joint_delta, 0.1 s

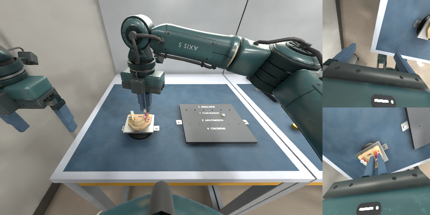R joints 101 6 -83 84 -78 99 -83, 419 51 93, -2 1 -100, -29 -96 0, 9. L joints -7 125 26 128 -53 81 -135, 311 277 124, 0 0 -100, 0 -100 0, 110. Torso joints 269. Base. Head 0 40. Camera 114 0 347, 77 0 -64, 0 -100 0

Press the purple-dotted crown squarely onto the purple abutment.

R494500496504494494501491 B500500500
